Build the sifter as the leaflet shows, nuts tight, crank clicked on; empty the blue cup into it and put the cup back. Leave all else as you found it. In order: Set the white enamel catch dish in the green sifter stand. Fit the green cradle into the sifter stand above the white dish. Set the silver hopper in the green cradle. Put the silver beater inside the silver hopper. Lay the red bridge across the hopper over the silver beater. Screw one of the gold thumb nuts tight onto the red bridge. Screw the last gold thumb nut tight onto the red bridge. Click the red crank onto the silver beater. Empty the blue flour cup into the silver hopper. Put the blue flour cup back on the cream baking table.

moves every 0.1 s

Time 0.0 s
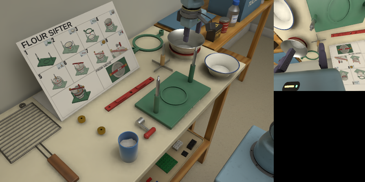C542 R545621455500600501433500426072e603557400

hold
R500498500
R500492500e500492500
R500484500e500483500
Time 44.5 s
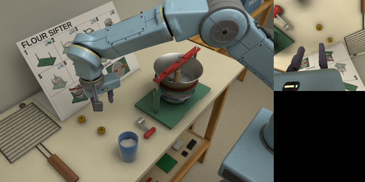C542 R466642391501600501413501452042e543565382

R491540490499492500500
R496537495499496500500
R499530499
R500519500
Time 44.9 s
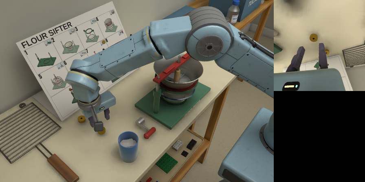C542 R464658388501600500417501444042e537573382

R501510500
hold
hold
hold
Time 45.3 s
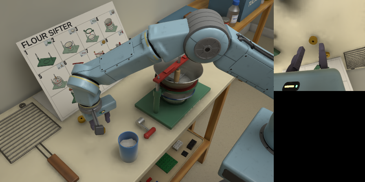C542 R464661388501600500417501445042e536574382

R500505501500500501500
R499511501
R500517502
R502520503
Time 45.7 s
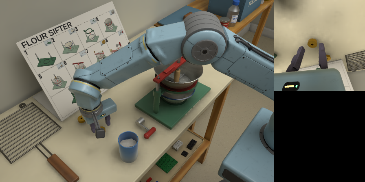C542 R464666388500600500417500445042e535575382

R503517503
R503512502500500501460
R502506502500500501460
R502501502500500500461
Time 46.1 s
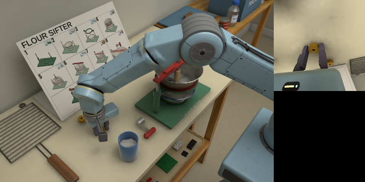C542 R465671389499600500417499445026e535577383

hold
hold
hold
hold
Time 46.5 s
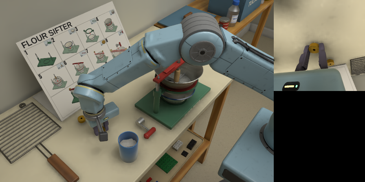C542 R465671389499600500417500445025e535577383

hold
R500491500
R501481500
R502468502500498500500
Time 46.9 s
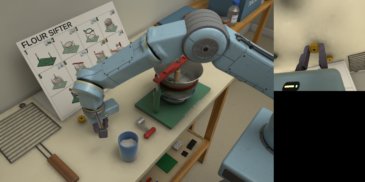C542 R466665389499600500417499444025e536575383

R505460505500496500500
R510456510500491500500
R515456515500486500500
R520461522500480499500
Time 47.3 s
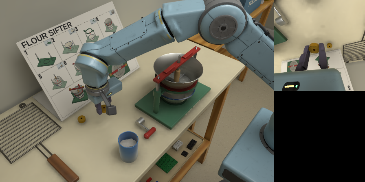C542 R471646395499600500427499431025e544564386

R526466528500475499500
R530474532500471499500
R533480534500469500500
R534485535500468500500
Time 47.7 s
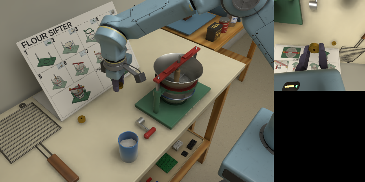C542 R485635408499600500464500407025e557552395

R535487536500466499500
R536487536500465499500
R537487533500466500500
R540487531500466500500
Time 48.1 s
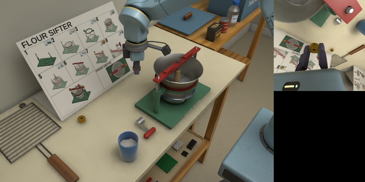C542 R501630423499600501515501401025e570544404

R541487530500466500500
R541488529500466500500
R542487527500465499500
R544487525500465499500
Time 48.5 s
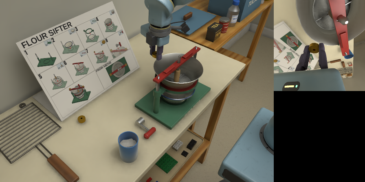C542 R519624435500600501562501422025e585538408

R545487523500465500500
R545487522500466500500
R544488521500467500500
R544488520499467500500
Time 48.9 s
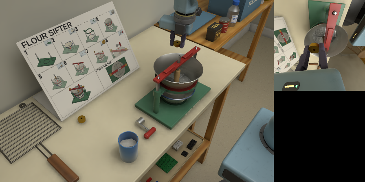C542 R539619444499600501592501462025e600533405

R544488519499468500500
R541495518500470500500
R535504516500473500500
R522511511500483500500
